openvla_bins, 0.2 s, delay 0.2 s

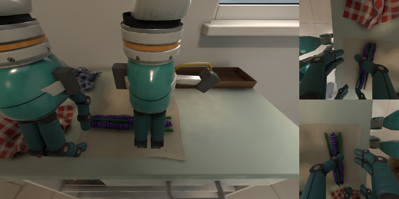R 0 57 224, -1 74 68, -2 68 -74, 24, tips 0 -21 145, 12 20 147, -12 20 146. L -132 65 212, 0 75 66, 1 -66 75, 25, tips 0 21 146, 12 -21 147, -12 -21 147. Base. Head 0 42. Camera 1049, 0 -74 -67

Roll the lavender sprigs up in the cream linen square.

130 129 127 127 128 127 48 128 128 128 128 128 128 128 128 128 130 129 129 128 128 128 50 128 128 128 128 128 128 128 128 128 128 128 128 128 128
